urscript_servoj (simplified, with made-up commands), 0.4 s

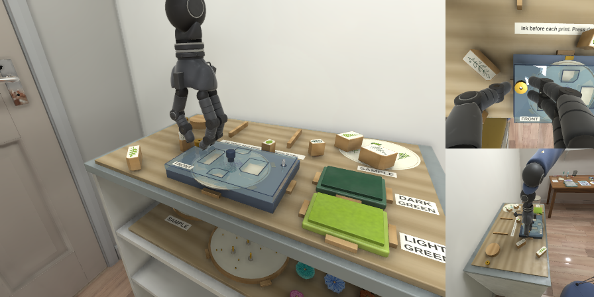R joints 125 35 -136 119 -57 14 -108, 675 -228 73, -1 0 -100, 6 -100 0, 32, tips 0 -28 176, 15 26 178, -15 27 178. Torso joints 612. Camera 321 -587 276, 70 57 -43, 61 -79 -5
servoj([2.1883, 0.6185, -2.3686, 2.0692, -0.9944, 0.2497, -1.8829])
rq_move(201)
set_thumb([0.000, -0.028, 0.176])
set_index([0.015, 0.026, 0.178])
set_middle([-0.015, 0.027, 0.178])
set_torso([0.612])

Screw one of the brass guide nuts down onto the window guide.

servoj([2.2148, 0.5986, -2.4135, 2.0740, -0.9530, 0.2602, -2.6581])
set_thumb([0.000, -0.027, 0.176])
